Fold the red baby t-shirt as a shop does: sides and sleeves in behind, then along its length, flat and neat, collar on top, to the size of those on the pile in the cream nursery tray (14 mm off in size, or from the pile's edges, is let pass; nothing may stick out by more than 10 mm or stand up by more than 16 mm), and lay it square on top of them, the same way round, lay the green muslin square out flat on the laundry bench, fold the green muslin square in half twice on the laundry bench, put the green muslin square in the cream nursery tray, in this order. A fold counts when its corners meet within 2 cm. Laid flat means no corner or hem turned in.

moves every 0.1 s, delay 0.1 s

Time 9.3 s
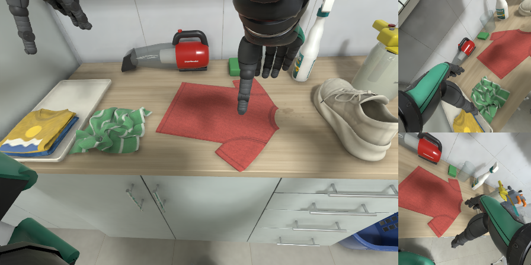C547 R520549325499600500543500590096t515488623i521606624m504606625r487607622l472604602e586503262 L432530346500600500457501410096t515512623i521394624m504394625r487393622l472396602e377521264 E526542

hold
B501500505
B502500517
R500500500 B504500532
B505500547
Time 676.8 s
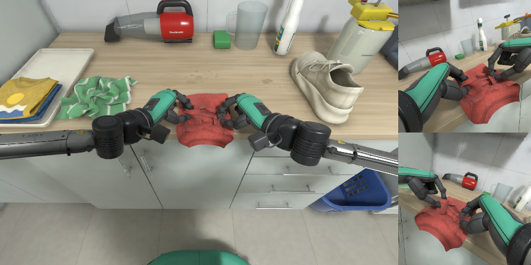C552 R516595338448579532483453587001t516541623i523556624m507557624r490543556l478542551e618555260 L491595342552579533484547414000t516459623i524444625m506446624r490457555l478458551e386546273 E500546

hold
L500501500
hold
L500501500
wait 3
R500499499496500499500i500499500r500500501l500499501 L500499499496499501500t500496499i499504499r500500501
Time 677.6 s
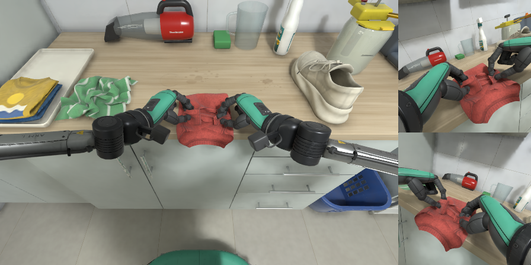C552 R516595338448579532483453587001t516541623i523556624m507557624r490543556l478542551e618555260 L491595342552579533484547413000t516459623i524444625m506446624r490457555l478458551e386546273 E500546

R501498499493501499500t499498500i500502500m499501500r500498503l501498503 L500498498493499501500t499500500i499501499m500499500r500500503l501501503
R501497500493502499500t499492502i501505501m500504501r500498506l501498506 L499498498494499501500t499508501i499495500m500493501r500502508l501503505
R501498499495502499500t499491502i501505501m500504501r500498509l501498507 L499499498495498501500t500506501i500497500m500496501r500502506l500502504
R500498499497502499500t499489502i501508501m500508501 L499498498497498501500t500512501i500491500m500491501
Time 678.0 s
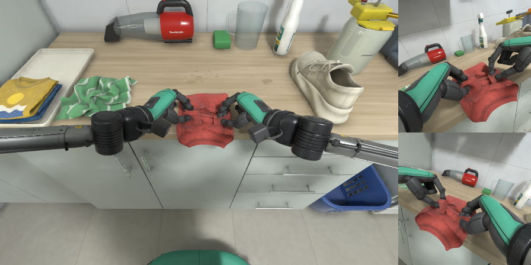C552 R516595337449582527484460590004t516539623i523558624m506559624r490541559l479540554e618553261 L490595341551581528484541410002t515460623i524443625m506444625r490458559l479460554e386544274 E500546

R500498500500503500500t500495500i500503500m500503500l500499503 L500497498499498501500t500504500i500497500m500496500r500500502l500500502
R500497500502504500500t500493500i500507500m500507500 L500498499500497500500t500508500i500493500m500492500r500500502
R500497501502504500500t500499500i500501500m500501500r500500501l500500501 L500498499500497500500t500502500i500499500m500498500r500500502
R500497502502504500500t500494500i500506500m500506500 L500497500500498500500t500507500i500493500m500494500r500500502l501500502
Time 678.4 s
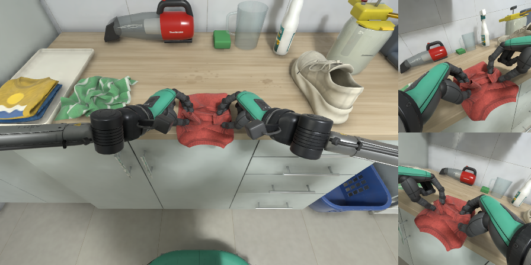C552 R516594337451582528488461591020t515529624i524564625m506565625r490540565l479539559e618553262 L490594340550582528488538408018t515469624i524437625m506436625r490459564l478461557e386543274 E500546

R500497502502504500500t500498500i500502500m500502500 L500497501500498500500t500503500i500498500m500498500
R500497503501503500500t500492500i500508500m500507500 L500497501500498500500t500508500i500492500m500493500r500501501e502496503
R500498504500502500500t500498500i500502500m500501500 L500498501499498500500t500502500i500498500m500498500r500501501l500500501
R500498505498502500500t500493500i500506500m500506500 L500498502498498500500t500507500i500493500m500493500
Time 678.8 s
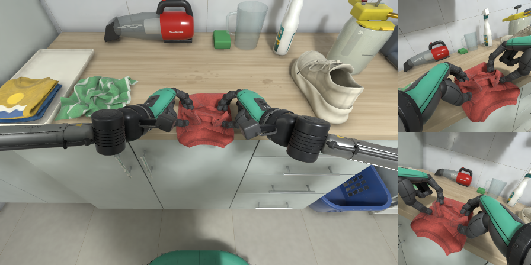C552 R516593339452582533493459591030t515524624i524570625m506570625r490540566l479539560e617554262 L490593340549582529491538408029t515475624i524431625m507431625r490459566l479461559e387542275 E500546

R500499505497502500500t500498500i500501500m500502500 L500499503498499501500t500502500i500498500m500498500
R500499506497501500500t500493500i500507500m500507500 L500500504498499501500t500507500i500493500m500493500
R500500506498501500500t500498500i500502500m500502500 L500501505498499500500t500502500i500498500m500498500
R500501505498501500500t500493500i500507500m500506500 L500501505498499500500t500507500i500493500m500493500
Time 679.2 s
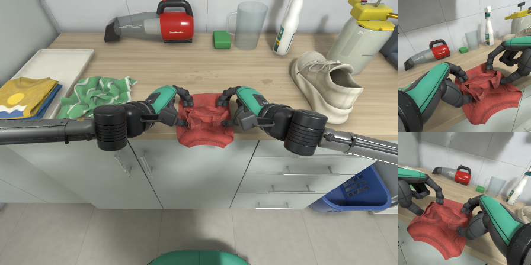C552 R516592341453583531495463593041t515519624i524574625m506575625r490540566l479539560e616554264 L490593341548583528492535407040t515480624i524426625m507425625r490460566l479461559e388541277 E500546

R500501505t501498500i500501500m500501500 L500502504t500502500i500498500m500499500
R500501504t501493500i500507500m500506500 L500503503499499500500t500507500i500493500m500494500
R500501503t500490500i500510500m500510500 L500502503498499500500t500511500i500490500m500490500
R500501502499500500500t500485500i500515500m500516500 L500501502497500500500t500516500i500485500m500484500
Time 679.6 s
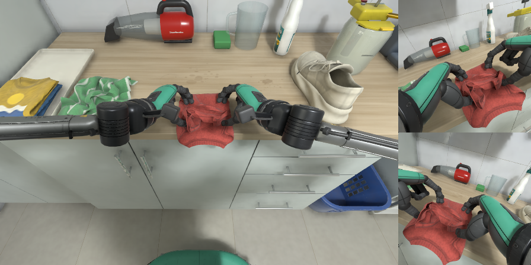C552 R516593343453583530496464593051t515514624i524580625m507580625r490540566l479539560e615554265 L490594343547584526494533406050t515486624i524420625m507421625r490460566l479461559e388541278 E500546

R500501501497500500500t500499500i499500500m500501500 L500501501497500500500t500501500i500501500m500499500
R500502501495500500500t500499500i500501500m500501500 L500502501496500501500t501501500i500499500m500499500
R500503501493501499500t500496500i500503500m500503500 L500503501494500501500t501503500i500497500m500497500
R500503501492500499500t500492500i500509500m500508500 L500503501493500501500t500507500i500492500m500493500
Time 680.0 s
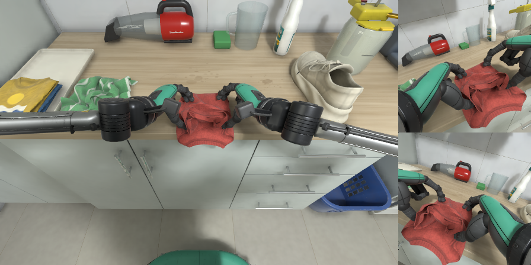C552 R516594344453584526496468595067t515506625i523587626m507588625r490540566l479539560e615554267 L490595344547585522494528404066t515494624i524413626m507412625r490460566l479461559e389540279 E500546

R500504502491500500500t500498500i500502500m500502500e498492509 L500502502492500501500t500502500i500498500m500498500
R500504502489500500500t500498500i500502500m500502500 L500503502491500501500t500503500i500499500m500498500
R500504502489500499500 L500503501492500500500
R500502501493500499500 L500501501495500500500
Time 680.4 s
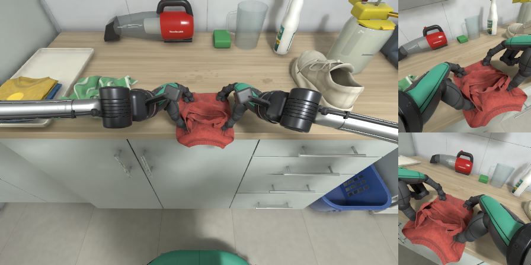C553 R516595344454588514496482598077t515501625i524593626m507593625r490540566l479539560e614551270 L490596344546588512494516402076t515499625i524407626m507407625r490460566l479461559e391537281 E500546

Lt499502500i500499500
L500500499t499501500m499499500
Lt499500500
Rm499501500 Lm499500500
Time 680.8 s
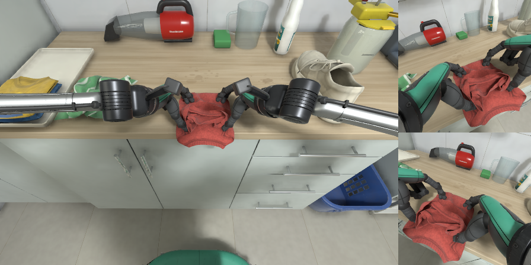C553 R516596344454589509496488599081t515499625i524595626m507595625r490540566l479539560e613550272 L490596344546588508494512401081t515502625i524406626m507406625r490460566l479461559e391536281 E500546

Rt500502500i500499500m500498500 Lt500493501i500503500m500504500r500500499l500500499
Rt500507501i500497501m500496500r500500498l500500498 Lt501486501i499506501m500508500r500500497l501500497
Rt500513501i499494501m500493500r500500497l501500497 Lt501483501i499508501m500509500
Rt500510501 Lt500490500r500500497
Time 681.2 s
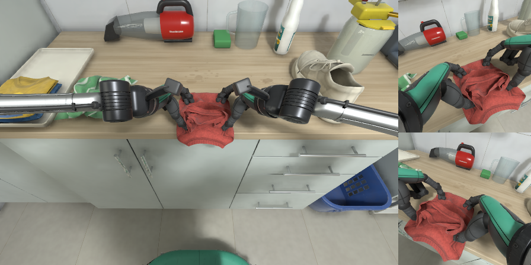C553 R516596344454589509496488599075t515503625i524593626m507592625r490540565l478539559e613550271 L490596344546588508494512401068t515493626i523410626m506410625r490460564l479461558e391536281 E500546

Rt500503500i500498500m500498500r500500497l501501497 Lt500498499i500503499r500500497l501500498
Ri500500499m500499500r500500497 Li500502499l500500498
Rt500496499l500500498 Li501502499m500503500r500500497l500500498
Rt500496499m500501500r500501498l500501498 Li501503500m500504500r500499498l500499498
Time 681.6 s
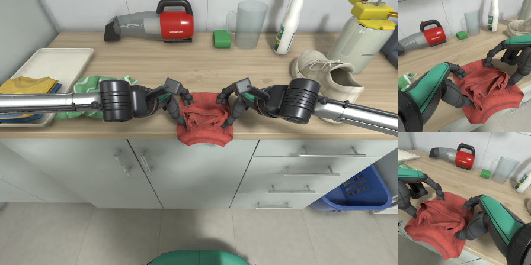C553 R516596344454589509496488599066t515508626i523590626m507589625r490540561l479540555e613550271 L490596344546588508494512401058t516488625i523415626m506414625r490460561l479461555e391536281 E500546

Rm500500499l500501499 Lm500504500l500499499
Rm500499500r500501500l500500501 Li500502500r500499500l500499501
Rr500500502 Lm500502500r500499502l500500502
Li500501500m500502500r500500502
R500496499501499500500t500499500m500501500r500500502l500500502 L500497499501500500500t499502500i500499500m500499500r500500502l500500502
